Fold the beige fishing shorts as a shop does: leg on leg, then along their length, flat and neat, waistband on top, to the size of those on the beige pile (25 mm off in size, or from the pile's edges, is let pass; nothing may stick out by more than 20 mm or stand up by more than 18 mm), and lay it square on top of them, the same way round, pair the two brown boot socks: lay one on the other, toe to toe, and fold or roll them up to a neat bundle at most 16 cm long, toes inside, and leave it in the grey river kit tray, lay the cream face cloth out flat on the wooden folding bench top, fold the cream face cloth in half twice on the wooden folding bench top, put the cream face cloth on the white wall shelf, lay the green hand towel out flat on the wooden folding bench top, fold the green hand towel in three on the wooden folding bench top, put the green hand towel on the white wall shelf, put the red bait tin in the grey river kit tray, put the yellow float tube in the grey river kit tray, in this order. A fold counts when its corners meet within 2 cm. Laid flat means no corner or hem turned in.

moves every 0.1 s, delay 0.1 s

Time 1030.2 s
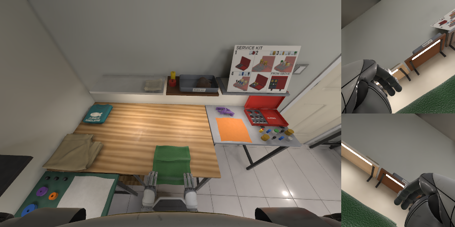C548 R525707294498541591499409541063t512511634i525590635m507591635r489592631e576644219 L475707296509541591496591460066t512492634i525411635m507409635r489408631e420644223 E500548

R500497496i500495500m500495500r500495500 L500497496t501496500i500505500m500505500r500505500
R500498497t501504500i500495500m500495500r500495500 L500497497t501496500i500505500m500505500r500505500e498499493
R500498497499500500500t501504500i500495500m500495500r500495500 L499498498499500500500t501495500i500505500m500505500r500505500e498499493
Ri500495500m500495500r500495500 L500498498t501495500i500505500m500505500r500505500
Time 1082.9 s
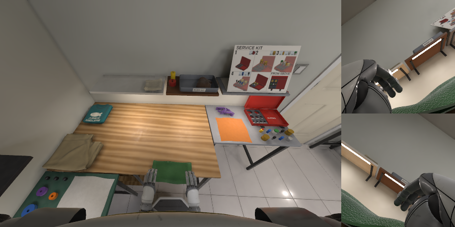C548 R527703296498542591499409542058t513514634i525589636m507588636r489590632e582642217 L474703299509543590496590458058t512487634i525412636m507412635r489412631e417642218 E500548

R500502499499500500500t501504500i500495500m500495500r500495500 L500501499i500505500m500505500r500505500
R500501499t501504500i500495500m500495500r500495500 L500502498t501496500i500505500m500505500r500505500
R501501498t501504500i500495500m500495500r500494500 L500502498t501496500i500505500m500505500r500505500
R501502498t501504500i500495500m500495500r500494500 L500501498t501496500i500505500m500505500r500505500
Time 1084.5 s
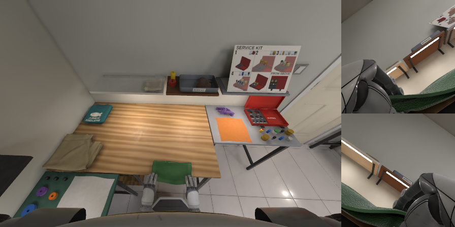C548 R527706294498544590499410544015t515531635i525562636m507561635r489560631e581642217 L474706297509544589495590456012t516467634i525439636m507437636r489437631e418642218 E500548

R500500499t501507500i500493500m500494500 L500500498499500500500t501494500i499509498m500507499r500505500
R500500499499500500500t501504499i500491498m500493499r500495500 Lt500497499i499505498m500507499r500505500
R500500499i499491498m500493499r500495500 Li499504499m500507499r500505500
Rt501511498m500496498 L500500499t501490498i498506498m499504498r500506500
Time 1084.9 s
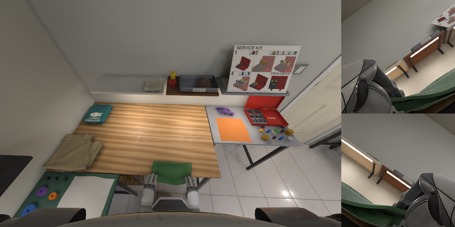C548 R527706294498545589499411545010t515531635i526557636m507557637r489554632e581642216 L474706297509545589496589455010t515468635i526442637m507441637r489443631e418642217 E500548

R500500499t503529491i496486494m499493495 Lt503473491i496516494m499508495
Rt506544481i494479489m499489492 Lt506458482i494524489m499513492
R500499500t507548475i493475486m498485491 Lt507453475i493528485m499516491
Rt507546476i493475487 Lt506455476
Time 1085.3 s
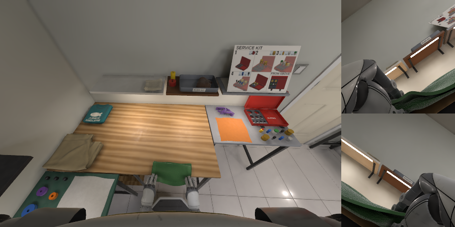C548 R527706294498545589499411545004t516536635i525554636m508558636r489552632e581642216 L474706297509545589496589455005t516463634i525443636m507441636r489448632e418642217 E500548

Rt506545476m496484492 Lt506456476i493527486
Rt506545476i493474487 Lt506456476
Rt506546476i493474486m495483492 Lt506456477i492528486
Rt507547475i493474486 L500500500t506456476m498517491
Rt507547475m495483491 Lt506456476
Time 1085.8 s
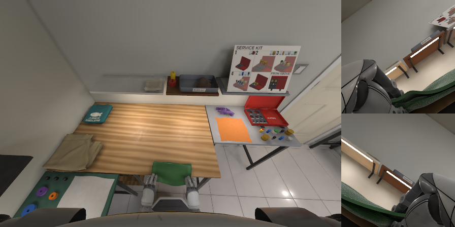C548 R527706294498545589499411545004t516536635i525554636m510558637r489552632e581642216 L474706297509545589496589455004t517462634i526443636m508440637r489448632e418642217 E500548

Rt507547475m495482491 Lt506455476
Rt507547475 Lt506455476
R500499500t506543479i494478489m496486492r500502500 Lt506455476m495518491
R500498501t502523491i498497498m498499496r499512501 Lt506455476
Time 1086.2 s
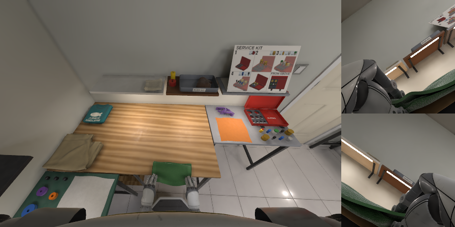C548 R527706294498545589499411545004t516536635i525554636m509557637r489552632e581642216 L474706297509545589496589455004t517462634i527444636m510440637r489448632e418642217 E500548

R500498501t499498499i500515501m499512498r500517500 L500500500t506455476
R500497501t498488500i500520501m499517499r500518500 Lt506455476
R500497501t498485500i500522499m499517499r500511499 Lt506455476
R500497501t498488500i499513498m499510500r500509499 Lt506455476
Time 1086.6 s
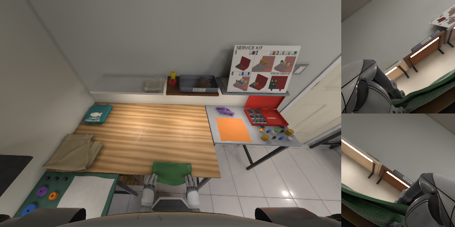C548 R527705294498545589499411545017t516534634i525567637m507568635r489568632e582642216 L474706297509545589496589455003t517462634i527444636m511440637r489448632e417642217 E500548

R500498502t499497500i500504499m500503500 Lt506455476
R500498502i500498500r500504500 Lt506455476
R500497501m500499500 Lt506455476
R500497501t500501500m500499500 Lt506455476
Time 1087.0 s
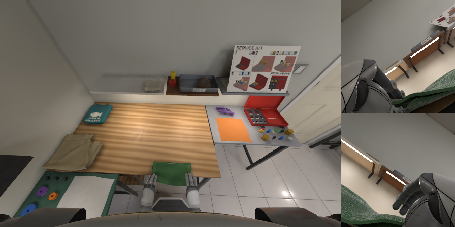C548 R527704295498545589499411545038t514524634i525578635m506578635r489577631e582642216 L474706297509545589496589455003t517462634i527444636m510440637r489448632e417642217 E500548

R500497501 Lt506455476
R500497501 Lt506455476
R500498501 Lt506455476
Lt506455476
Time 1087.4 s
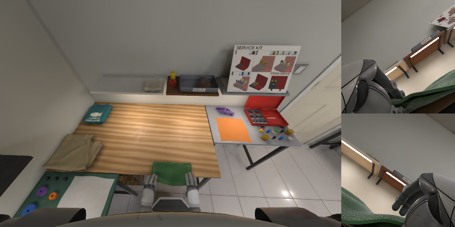C548 R527703295498545589499411545036t514524634i525577636m506577635r489577631e583641216 L474706297509545589496589455003t517462634i527444636m510440637r489448632e417642217 E500548

R500499500 Lt506455476
Lt506455476
Lt506455476
Lt506455476
Lt506455476
Lt506455476
Lt506455476
Lt506455476
R500499500 Lt506455476
Re503504495 Lt506455476e496504495
Re506507493 L500499500t506455476e493507492
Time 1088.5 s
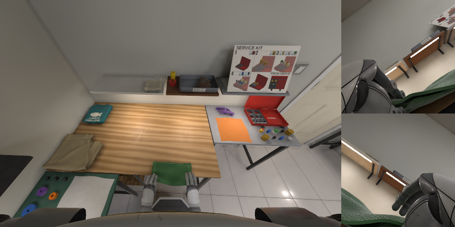C548 R527703295498545589499411545036t514524634i525577636m506577635r489577631e583641216 L474706297509545589496589455003t517462634i527444636m510440637r489448632e417642217 E500548

Re508509493 Lt506455476e491509492
Re509509494 Lt506455476e490509493
R500499500e509511493 Lt506455476e489511492
Re510513492 L500499500500500500500t506455476e489513491
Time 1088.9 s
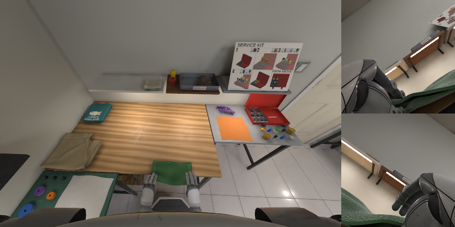C548 R527698295498545589499411545036t514524634i525577636m506577635r489577631e586640213 L474701297509545589496589455003t517462634i527444636m510440637r489448632e414640214 E500548

Re511514492 Lt506455476e489514491
Re510515493 Lt506455476e489515491
Re510515493 Lt506455476e489515491
Re509516493 Lt506455476e490515492
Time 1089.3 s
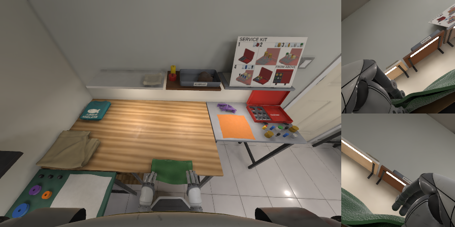C548 R527690295498546589499411546036t514524634i525577636m506577635r489577631e591638209 L474693297509546589496589455003t517462634i527444636m510440637r489448632e410638210 E500548

Re509515493 Lt506455476e490515492
Re508516494 Lt506455476e491515492
Re508516494 L499500500t506455476e491515492
Re507516494 Lt506455476e492515493
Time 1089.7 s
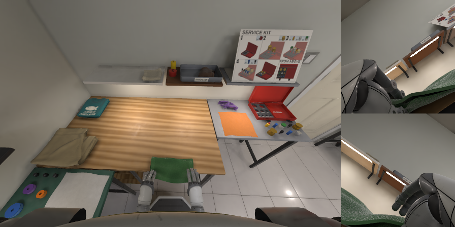C548 R527680295498546589499411546036t514524634i525577636m506577635r489577631e595635206 L474684297509546589496589455003t517462634i527444636m510440637r489448632e406635207 E500548

R500500500e506515494 Lt506455476e493515493
Re505514495 Lt506455476i491528485e494513494
Re504512496 Lt506455476e495511495
Re503509497 Lt506455476e496509497
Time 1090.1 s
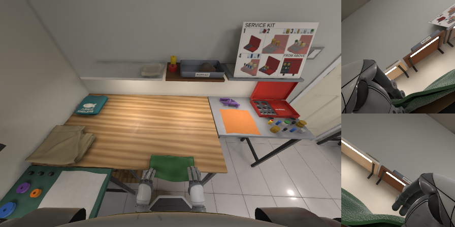C548 R527672295498546589499411546036t514524634i525577636m506577635r489577631e597633203 L474675297509545589496589455003t517462634i527444636m510440637r489448632e403633204 E500548

R500501500e502507498 Lt506455476e497507498
Re501505499 L500501500t506455476
Lt506455476
Lt506456476
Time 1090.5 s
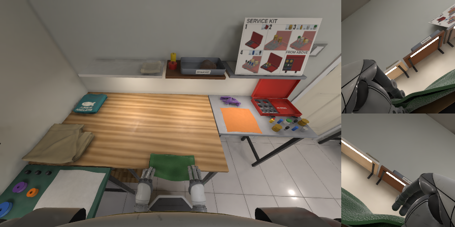C548 R527668295498545589499411545036t514524634i525577636m506577635r489577631e598632202 L474671297509545589496589455003t517461634i527443636m510440637r489448632e401632202 E500548

Lt506456476
Lt506456476
Lt506455476
Lt506455476
R500500500501500500500 Lt506456476
R500500499503500500500 Lt506456476
R501500498506500500500 Lt506456476
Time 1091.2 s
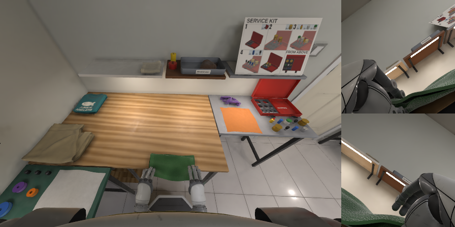C548 R527668295498545589499411545036t514524634i525577636m506577635r489577631e598632202 L474671297509545589496589455003t517461634i527443636m510440637r489448632e401632202 E500548

R501501498509500500500 Lt506455476
R500501498510500500500 Lt506455476
R500501498511500500500 Lt506456476
R500502497511500500500 Lt506456476
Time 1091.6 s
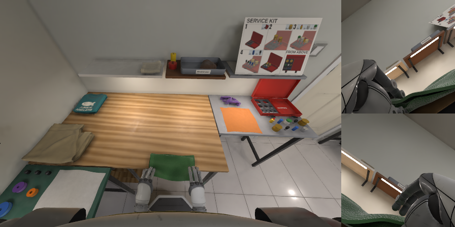C548 R528668295498534594499406534036t514524634i525577636m506577635r489577631e597634205 L474671297509545589496589455003t517461634i527443636m510440637r489448632e401632202 E500548

R500502497511500501500 Lt506456476
R500501498510500501500 Lt506455476
R500501498510500500500 Lt506455476
R500502498511500500500 Lt506456476
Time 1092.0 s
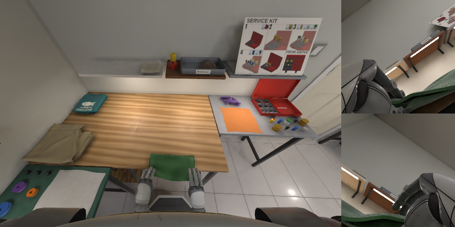C548 R528668293497518598500402518036t514524634i525577636m506577635r489577631e594636210 L474671297509545589496589455003t517461634i527443636m510440637r489448632e401632202 E500548

R500502498511500500500 Lt506456476
R500502498510501500500 Lt506456476
R500502499510501500500 Lt506455476
R500502498511500500500 Lt506455476
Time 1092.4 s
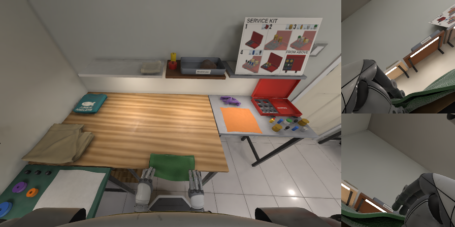C548 R528668292498502600500400502036t514524634i525577636m506577635r489577631e591639215 L474671297509545589496589455003t517461634i527444636m510440637r489448632e401632202 E500548

R500503498511500500500 Lt506455476
R500503499509500501500 L500500500t506456476
R500502499507500501500 Lt506456476
R500501500504500500500 Lt506455476
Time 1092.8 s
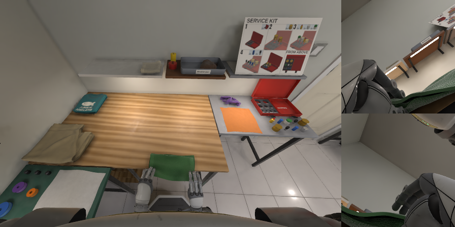C548 R528669291497487599500401487036t514524634i525577636m506577635r489577631e586642220 L474671297509545589496589455003t517461634i527444636m510440637r489448632e401632202 E500548

R500500500502500500500 Lt506455476
Lt506455476
Lt506456476
Lt506456476
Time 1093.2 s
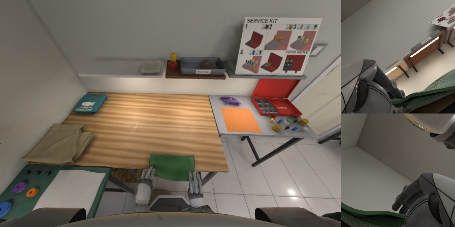C548 R528669291497482598501402482036t514524634i525577636m506577635r489577631e584642222 L474671297509545589496589455003t517461634i527444636m510440637r489448632e401632202 E500548

Lt506455476
Ri500499500r500499500 Lt506455476
R500501500t501504500i500495500m500496500r500496500 Lt506455476
R500502500t501505500i500495500m500495500r500495500 Lt506456476
R500502500t501505500i500494500m500495500r500495500 Lt506456476
R500502501t501504500i500494500m500495500r500495500 Lt506455476
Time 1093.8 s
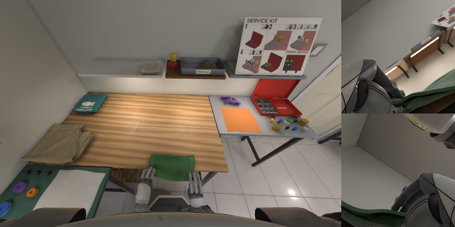C548 R528669291497482598501402482028t515528634i525572636m506573635r489573631e584642222 L474671297509545589496589455003t517461634i527444636m510440637r489448632e401632202 E500548

R500503501t501504500i500494500m500495500r500495500 Lt506455476
R500503500t501504500i500494500m500495500r500495500 Lt506455476
R500502500t501504500i500494500m500495500r500495500 Lt506456476
R500502501t501504500i500494500m500495500r500495500 Lt506456476
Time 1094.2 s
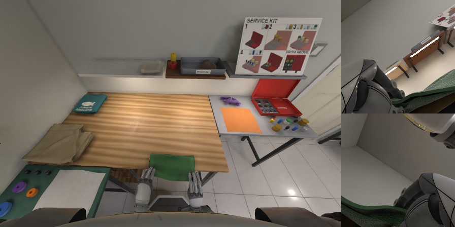C548 R528670291497482598501402482017t516533634i525565636m506567635r489567631e583643223 L474671297509545589496589455003t517461634i527443636m510440637r489448632e401632202 E500548

R500503501t501504500i500494500m500495500r500495500 Lt506455476
R500503500t501504500i500493500m500495500r500495500 Lt506455476
R500502500t501505500i500493499m500495500r500495500 Lt506455476
R500502501t501506500i500492499m500495500r500495500 Lt506456476
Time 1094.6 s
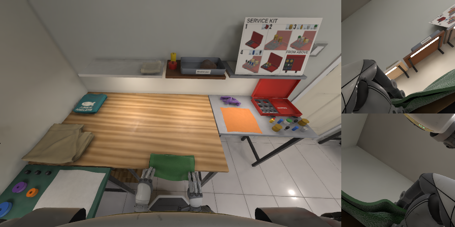C548 R528672292497482598501402482009t516535635i525559637m506561636r489561632e582643224 L474671297509545589496589455003t517461634i527443636m510440637r489448632e401632202 E500548

Rt501503499i499493498m500494499r500494500 Lt506456476
Rm500494499r500494500 Lt506455476
Ri499498499m500493499r500495500 Lt506455476
Rm500494499 Lt506455476
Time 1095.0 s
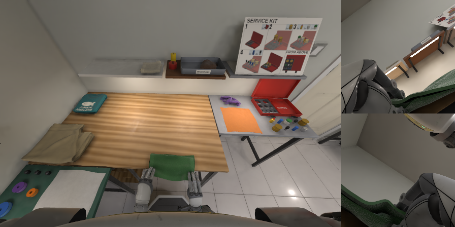C548 R528672292497482598501402482007t515532635i526555636m507556636r489554632e581643224 L474671297509545589496589455003t517461634i527443636m510440637r489448632e401632202 E500548

Rt502518495i498492497m500497497 Lt506456476
Rt504534487i495482493m499493495 Lt506456476
Rt507547476i493475487m499488492 Lt506455476
Rt507547476i492476487 Lt506455476
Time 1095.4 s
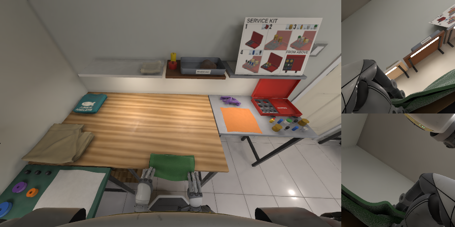C548 R528672292497482598501402482004t516535635i527553635m507556636r489552632e581643224 L474671297509545589496589455003t517461634i527444636m510440637r489448632e401632202 E500548

Rt507547476m498486493 Lt506455476
Rt506546476i492475487 Lt506456476
Rt506546476i492474486m495485492 Lt506456476
R500499500t507546476i492473486m495484492 Lt506455476
R500497500497500500500t507546475 L500498500t506455476
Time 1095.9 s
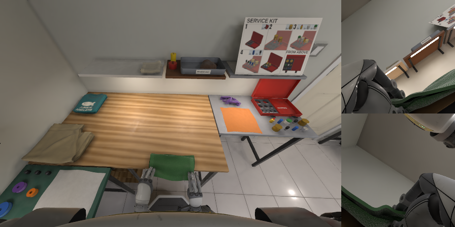C548 R528672292497482598501402482003t516537635i526554636m510557636r489552632e581643224 L474671297509545589496589455003t517461634i527444636m510440637r489448632e401632202 E500548

R500495500494500499500t507547475m495483492 L500496500499500500500t506455476
R500492501491500499500t507547475e515494482 L500494501498500500500t506456476
R501490502488500500500t507547475 L500492502498500500500t506456476
R501488503487500500500t507548475 L500490502498500500500t506455476
